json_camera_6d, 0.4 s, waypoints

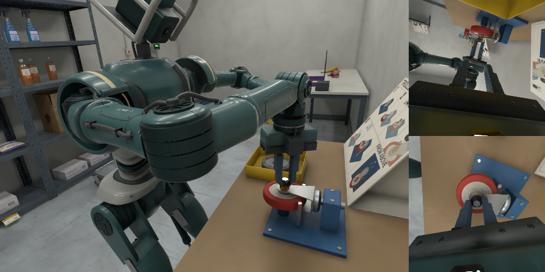R 189 95 573, 7 93 37, 99 -9 5, 22. L 246 -31 749, -30 56 -77, 95 8 -31, 34. Base. Camera 419, -7 -93 -35
{"right": {"position": [0.189, 0.095, 0.573], "rotation": [-0.076, -0.361, 0.930, 0.995, -0.088, 0.047], "gripper": 0.022}, "left": {"position": [0.246, -0.031, 0.749], "rotation": [0.112, 0.825, 0.554, 0.949, 0.077, -0.307], "gripper": 0.034}, "base": [0.000, 0.000, 0.000]}

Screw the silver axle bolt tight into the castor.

{"right": {"position": [0.190, 0.095, 0.573], "rotation": [-0.857, -0.138, 0.497, 0.513, -0.337, 0.790], "gripper": 0.022}, "left": {"position": [0.246, -0.031, 0.749], "rotation": [0.112, 0.825, 0.554, 0.949, 0.078, -0.307], "gripper": 0.034}, "base": [0.000, 0.000, 0.000]}
